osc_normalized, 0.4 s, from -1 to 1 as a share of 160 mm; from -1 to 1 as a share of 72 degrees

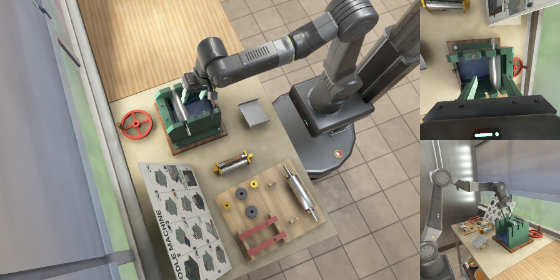R 640 -94 238, 35 0 -94, 94 -1 35, 58. Base. Camera 729 362 1144, -9 -30 -95, -93 37 -3

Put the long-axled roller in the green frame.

[-0.269, 0.424, 0.329, -0.004, 0.003, 0.018, -0.06, 0.000, 0.000, 0.000]
